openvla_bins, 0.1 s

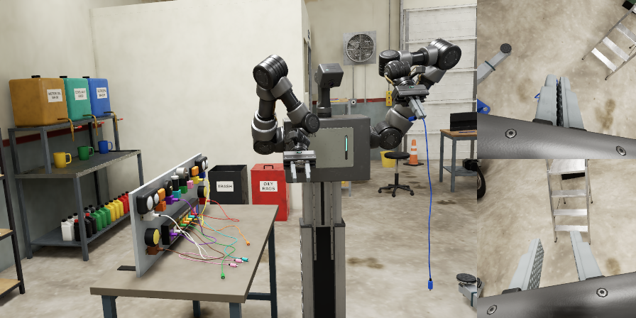R 207 63 1378, -4 62 -78, -100 4 8, 33. L 615 -148 1409, 17 81 -56, -98 8 -18, 3. Base. Camera 1584, -5 -98 -17

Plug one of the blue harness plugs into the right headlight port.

128 128 128 128 128 128 77 128 128 128 128 128 128 10 127 128 128
